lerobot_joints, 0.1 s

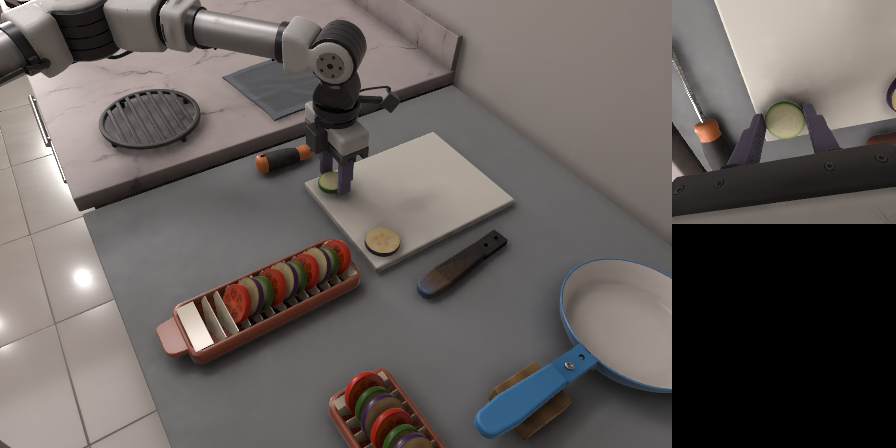R joints -5 94 91 75 87 89 -49, 762 -333 35, 2 0 -100, -37 -93 0, 45. Torso joints 634. Base. Camera 258 -687 593, 55 38 -74, 60 -80 3
{"j1.pos": -4.7, "j2.pos": 94.0, "j3.pos": 91.5, "j4.pos": 74.7, "j5.pos": 86.8, "j6.pos": 89.1, "j7.pos": -48.5, "grip.pos": 41, "t1.pos": 633.6, "forward.pos": 0.0, "left.pos": 0.0, "turn_left.pos": 0.0}

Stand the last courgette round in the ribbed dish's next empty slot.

{"j1.pos": -7.5, "j2.pos": 96.1, "j3.pos": 90.3, "j4.pos": 81.4, "j5.pos": 87.7, "j6.pos": 87.9, "j7.pos": -52.5, "grip.pos": 40, "t1.pos": 633.6, "forward.pos": 0.1, "left.pos": 0.0, "turn_left.pos": 0.0}
